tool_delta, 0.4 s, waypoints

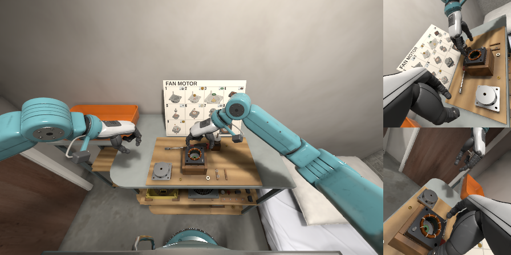R 32 429 301, -1 100 0, -99 -1 11, 51, tips 15 1 125, 15 91 125, 6 43 75. L -207 372 255, 0 100 0, -64 0 -77, 12, tips 15 -27 125, 15 -66 126, 6 -43 74. Base. Head 0 47. Camera 575, 0 73 68, 100 0 0

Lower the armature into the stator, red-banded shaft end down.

R444453498500500548475t500517481i501482482m500500500 L500500500500500500501t500500500i500500500m500500500 B500500500 E501500
